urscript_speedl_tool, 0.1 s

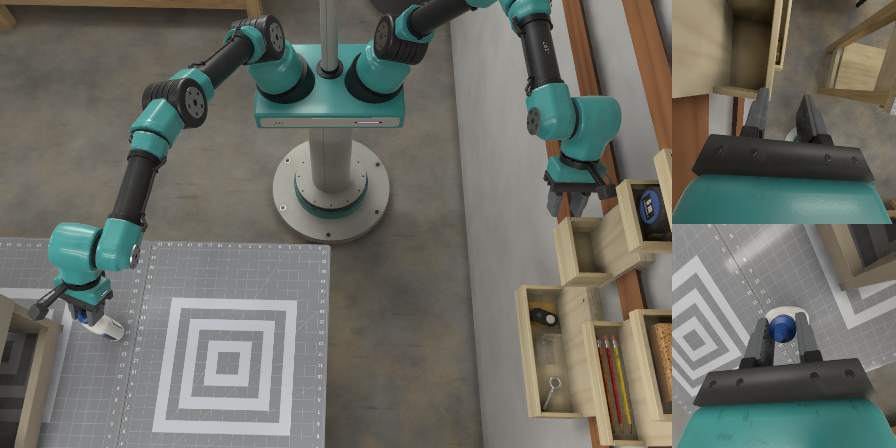R -518 1091 265, -18 87 -46, -93 0 36, 29. L 465 965 451, -1 84 -55, -100 0 3, 36. Camera 1253, 0 92 39, 100 0 0

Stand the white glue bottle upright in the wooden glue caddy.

speedl(in_tool([0.010, 0.000, -0.053, 0.00, 0.00, 0.00]), a=5) # right
rq_move(254) # right
speedl(in_tool([0.000, 0.000, 0.000, 0.00, 0.00, 0.00]), a=5) # left
rq_move(158) # left
